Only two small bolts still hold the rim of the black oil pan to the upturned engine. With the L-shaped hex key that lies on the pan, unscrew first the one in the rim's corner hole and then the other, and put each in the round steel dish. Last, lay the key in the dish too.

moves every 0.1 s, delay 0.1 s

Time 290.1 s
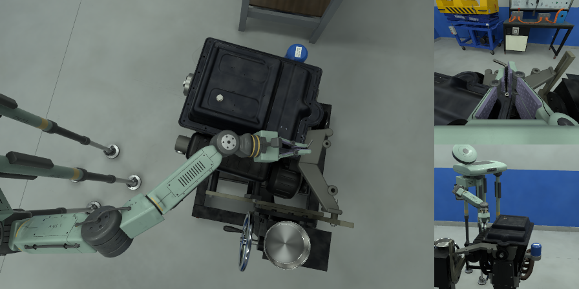C580 R561713286594531485484500401004e434685240

hold
R499500500500502500500
hold
hold
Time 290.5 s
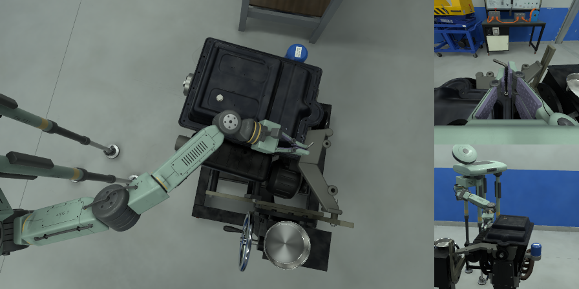C580 R560713285592531474473500404004e434687245

R500503500
R500505501
R500505500
R500504500
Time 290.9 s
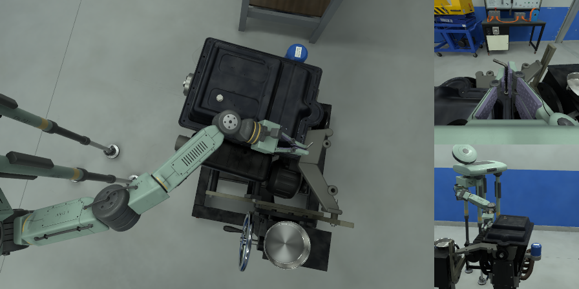C580 R560715286592531474473500404004e434688245

R500504500
R500504500501499500500
R500504500
hold
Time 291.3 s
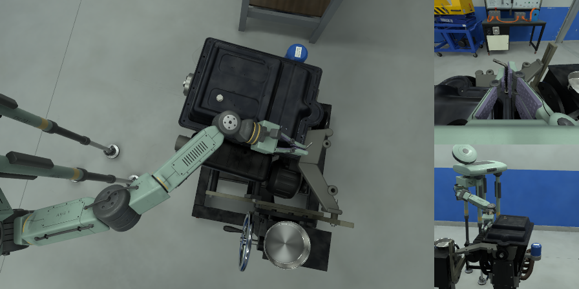C580 R560716285592531475474500404004e434688244

hold
R500500500500495500500
R500500500500488500500
R501499498500480500500
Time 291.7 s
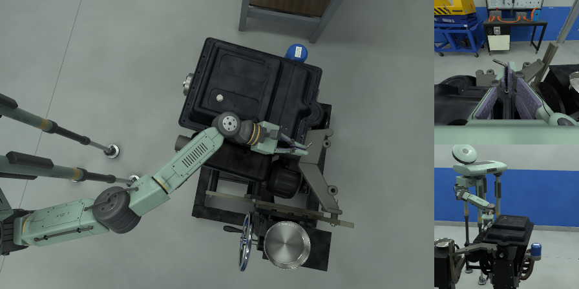C580 R560716285593531480479500402004e434685238

R501500498500474501500e500490446
R501500498500471500500e500500445
R501500499500471500500
R501500499499474500500
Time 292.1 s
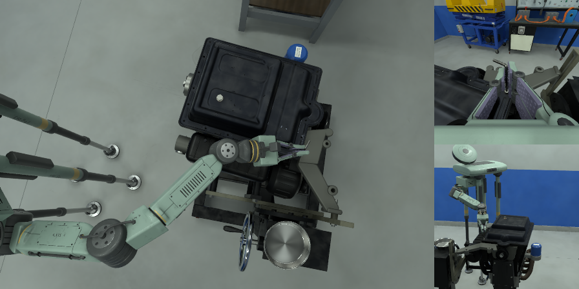C580 R560716285594531516517501401004e433683216

R500500500499480500500e496491488
R500502501500482500500e494482503
R500504501500484500500
R501501500500487500500
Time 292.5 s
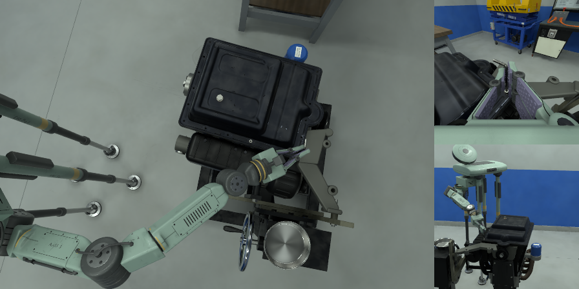C580 R560716284584531544546501411004e431676217

R501499500500488500500e497490520
R501499500499488500500e503507502
R501499499500488500500
R501499500500488500500
